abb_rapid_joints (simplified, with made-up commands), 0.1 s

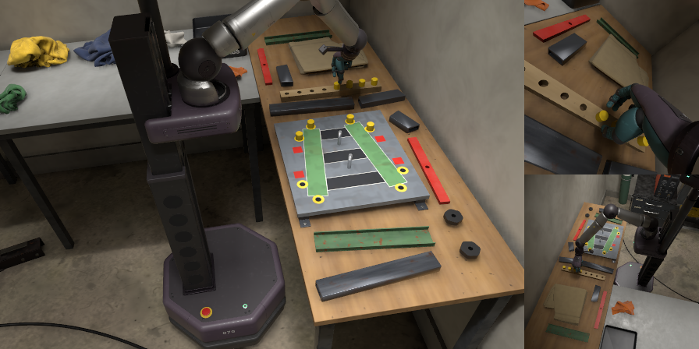R joints -18 67 10 71 -135 -36 77, 561 339 918, 0 -1 -100, 4 100 -1, 37, tips 15 21 124, 24 73 125, 7 73 125, -10 40 66, -22 39 59. Torso joints 827. Base. Camera 104 -1042 1804, 7 71 -70, 99 -15 -6
MoveAbsJ [-17.8,66.5,9.9,71.3,-134.9,-35.8,77.1], v10, fine, tool0;
g_MoveTo 36.9;
Set_thumb [15.1,21.1,123.8];
Set_index [23.8,72.8,125.2];
Set_middle [6.6,73.1,125.0];
Set_ring [-10.3,40.5,66.2];
Set_little [-21.7,39.2,59.3];
Set_torso [827.5];
Set_base [0.0,0.0,0.0];

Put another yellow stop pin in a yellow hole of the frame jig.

MoveAbsJ [-18.5,66.8,9.9,70.9,-134.5,-35.4,77.4], v60, fine, tool0;
g_MoveTo 36.6;
Set_thumb [15.2,21.0,123.8];
Set_index [23.8,72.9,125.2];
Set_middle [6.6,73.2,124.9];
Set_ring [-10.3,40.4,66.3];
Set_little [-21.5,38.9,59.2];
